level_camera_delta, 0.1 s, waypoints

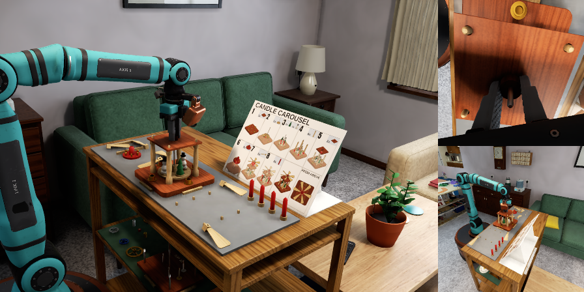R -135 496 1349, 0 100 0, 49 0 87, 24. Base. Camera 675, 1 36 93, 100 -4 0

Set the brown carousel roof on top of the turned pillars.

R500500500500500500512 B500500500
